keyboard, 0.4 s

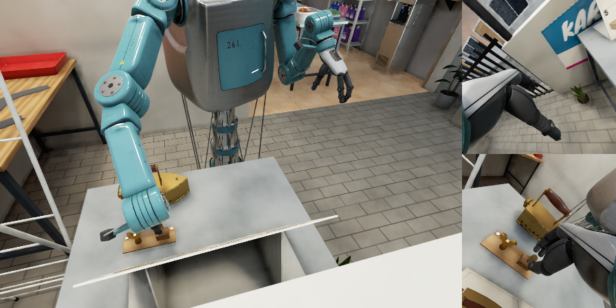R -196 556 368, 0 100 0, -24 0 97, 23, tips 15 28 125, 21 66 125, 4 66 125. L 331 377 767, 0 100 0, -60 0 80, 96, tips 15 12 123, 21 -106 124, 4 -106 125. Base. Camera 618, -1 65 76, 100 1 0

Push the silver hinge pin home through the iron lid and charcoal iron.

R> f5 x15 thumb 0 6 0 index 0 -6 0 middle 0 -7 0
